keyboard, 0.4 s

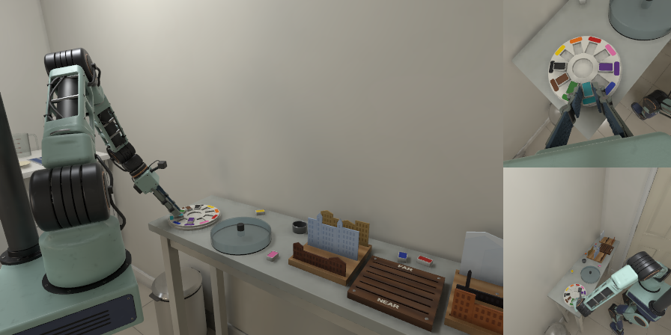R -307 454 1044, 51 85 14, 27 0 -96, 26. Base. Camera 504, -1 28 96, 100 4 0

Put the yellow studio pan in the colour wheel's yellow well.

> d64 r21 w7 e2 j1
